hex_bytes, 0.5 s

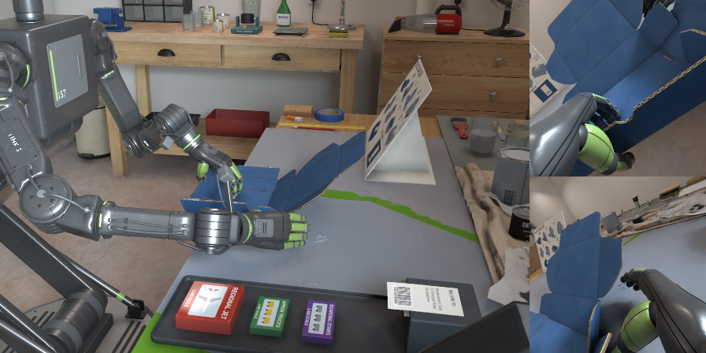R 18 546 1067, 3 46 89, 100 0 -4, 96, tips 14 -20 118, 21 114 119, 4 115 121, -12 115 117, -28 111 98. L -115 590 1305, 8 100 -2, -98 8 18, 56, tips 15 -13 125, 21 -83 125, 3 -84 124, -12 -77 121, -28 -79 109. Base. Camera 1324, 0 38 92, 100 0 0

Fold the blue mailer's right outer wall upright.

9607A69BA7F48E37CE0008047F37FF800800800800800800800800800800800800800800800800800800710800800800800800800800800800800800800800800800800800800
